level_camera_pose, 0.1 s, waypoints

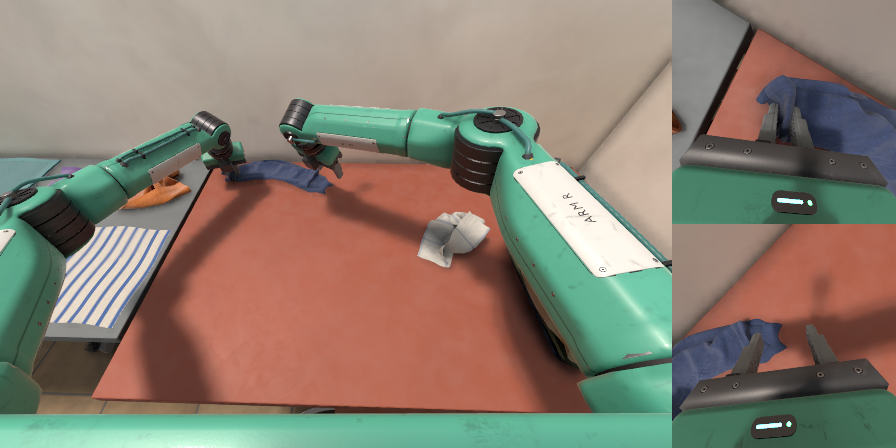R -18 469 625, 28 88 38, 81 -1 -59, 59. L -329 533 696, -10 91 40, 96 -2 29, 17. Base. Head 0 48. Camera 1371, 0 75 67, 100 0 0
R495617406528588538581499441059 L418633424490591540596498529017 B500500500 E500500

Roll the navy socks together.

L417634424489591539596499529016 B501499500 E496500
